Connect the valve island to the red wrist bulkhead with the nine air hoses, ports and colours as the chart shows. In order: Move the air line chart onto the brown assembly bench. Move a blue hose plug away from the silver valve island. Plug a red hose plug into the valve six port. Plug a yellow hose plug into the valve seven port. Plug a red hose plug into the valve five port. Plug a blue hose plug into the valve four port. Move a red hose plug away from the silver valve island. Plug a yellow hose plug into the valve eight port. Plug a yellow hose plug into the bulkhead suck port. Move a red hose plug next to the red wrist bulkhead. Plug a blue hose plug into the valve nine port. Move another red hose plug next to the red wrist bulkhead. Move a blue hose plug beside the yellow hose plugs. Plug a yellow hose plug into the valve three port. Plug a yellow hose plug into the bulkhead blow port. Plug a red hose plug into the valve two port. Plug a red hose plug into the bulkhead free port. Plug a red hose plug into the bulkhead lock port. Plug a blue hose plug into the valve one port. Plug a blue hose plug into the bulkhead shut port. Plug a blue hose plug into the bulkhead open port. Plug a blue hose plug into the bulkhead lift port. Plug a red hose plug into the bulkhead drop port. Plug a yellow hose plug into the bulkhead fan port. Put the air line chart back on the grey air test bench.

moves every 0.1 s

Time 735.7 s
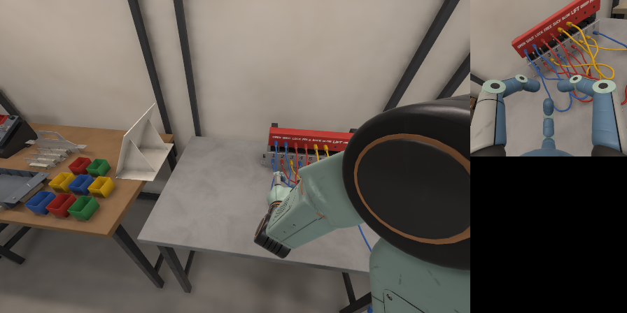C542 R541628356535534587543577453030t500477633i520512633m480511633e534526272

R515492512498491490500t500497500m498502500
R523488515498487485500
R530486516497484480500
R532488513496483477500m499500500
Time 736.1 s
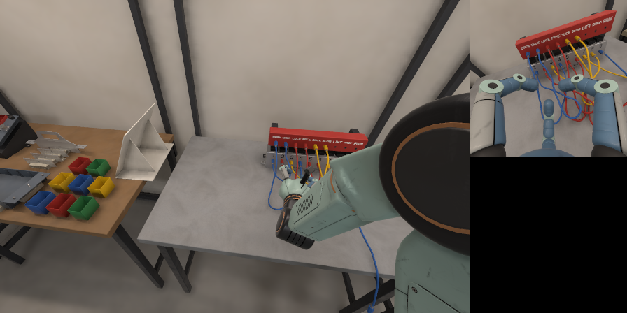C542 R548624361527531591563566459035t500474633i522513633m478513633e542524271

R532489509497484476500
R532492504496485476500
R532494500496485476500
R532496496496485476500
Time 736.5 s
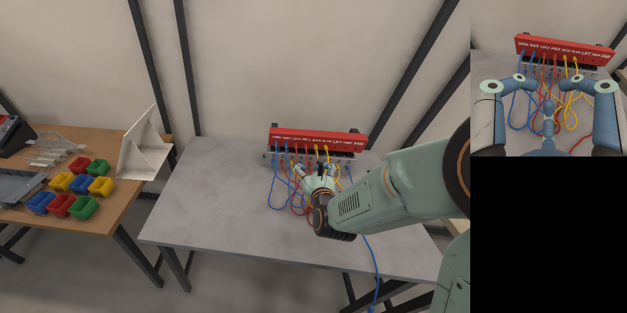C542 R564619364514529595592531477036t500474633i522513633m478513633e552522268

R532499493495486475500
R532501489494487475500
R532503486494486476500
R531505483494486477500
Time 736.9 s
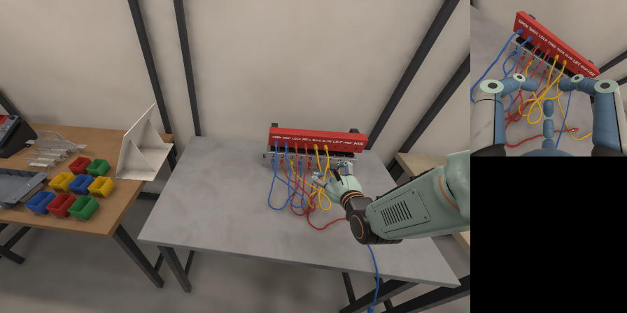C542 R578620359506534594600493497036t500474633i522513633m478513633e560521264

R531508479493486476500
R531510476493486476500
R531512472493485476500
R531514467492485478500
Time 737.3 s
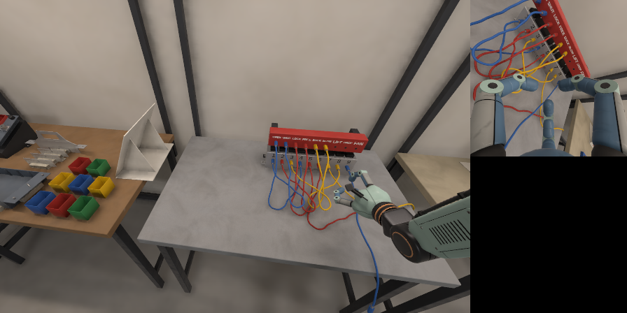C542 R592624348499543590588458521036t500474633i522513633m478513633e567521260

R531516463491485479500
R530518459490484480500
R527519457490484482500
R525520454490485485500
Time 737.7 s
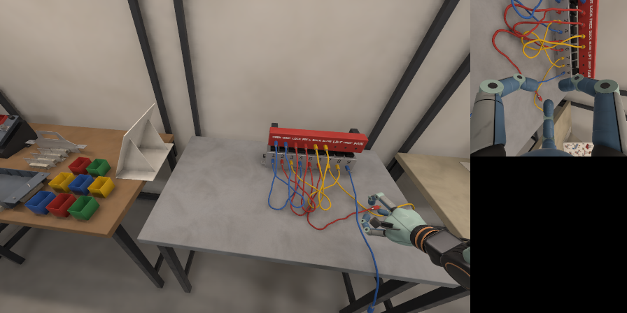C542 R603631332494555584567440544036t500474633i522513633m477513633e575521255

R522520452490486487500
R520519451490486488500
R517519451491485489500
R514519450491485490500
